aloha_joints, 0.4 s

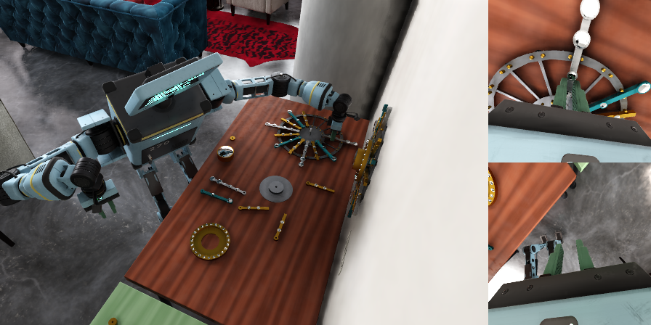R joints 139 78 -81 131 -70 107 -124, 356 -344 198, 1 0 -100, 0 -100 0, 26. L joints 91 81 -58 58 86 -88 13, 422 725 28, 1 -1 -100, 60 -80 1, 11. Torso joints 342. Base. Camera 1120 -301 1120, -55 38 -74, 57 82 0
[1.583, 1.405, -1.017, 1.015, 1.495, -1.542, 0.231, 0.10, 2.423, 1.354, -1.419, 2.281, -1.226, 1.860, -2.161, 0.24, 0.342, 0.000, 0.000, 0.000]

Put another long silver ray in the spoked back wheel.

[1.556, 1.463, -1.012, 1.109, 1.514, -1.477, 0.274, 0.00, 2.423, 1.354, -1.419, 2.281, -1.227, 1.860, -2.161, 0.24, 0.342, 0.000, 0.000, 0.000]
